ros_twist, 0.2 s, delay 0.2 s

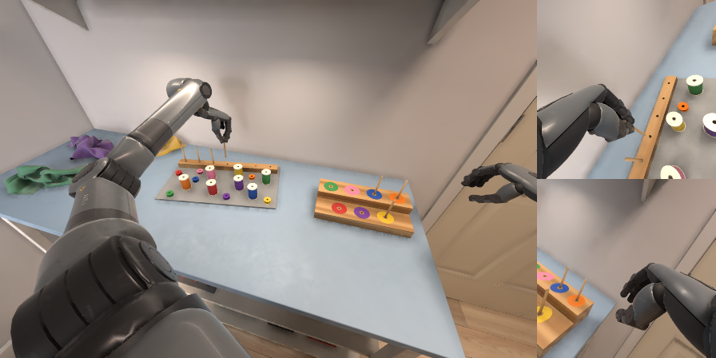R 758 -81 180, 23 44 -87, 71 53 46, 23, tips 17 27 123, 25 66 125, 6 66 125, -14 67 121. L 539 653 150, 0 0 -100, -100 4 0, 0, tips 16 -41 124, 24 -53 125, 6 -55 124, -13 -40 64. Base. Head 41 40. Camera 114 56 547, 58 50 -64, 66 -75 0

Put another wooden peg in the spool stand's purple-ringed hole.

right_twist: {linear: {x: 0.000, y: 0.000, z: 0.000}, angular: {x: 0.00, y: 0.00, z: 0.00}}
right_gripper: {position: 0.023}
right_thumb: {thumb_x: 0.000, thumb_y: 0.000, thumb_z: 0.000}
right_index: {index_x: 0.000, index_y: 0.000, index_z: 0.000}
right_middle: {middle_x: 0.000, middle_y: 0.000, middle_z: 0.000}
right_ring: {ring_x: 0.000, ring_y: 0.000, ring_z: 0.000}
left_twist: {linear: {x: 0.000, y: 0.000, z: 0.000}, angular: {x: 0.00, y: 0.00, z: 0.00}}
left_gripper: {position: 0.000}
left_thumb: {thumb_x: 0.000, thumb_y: 0.000, thumb_z: 0.000}
left_index: {index_x: 0.000, index_y: 0.000, index_z: 0.000}
left_middle: {middle_x: 0.000, middle_y: 0.000, middle_z: 0.000}
left_ring: {ring_x: 0.000, ring_y: 0.000, ring_z: 0.000}
cmd_vel: {linear: {x: 0.000, y: 0.000}, angular: {z: 0.00}}
head: {pan: 0.00, tilt: 0.00}
